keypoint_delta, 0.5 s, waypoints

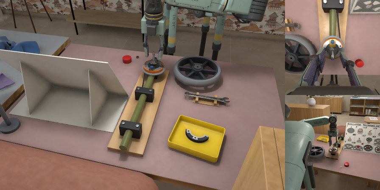R 31 525 849, 0 100 0, -97 0 25, 43. Base. Camera 1459, -2 66 75, 100 3 0

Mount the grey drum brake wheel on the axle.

R558476501542500506459500493 B500500500
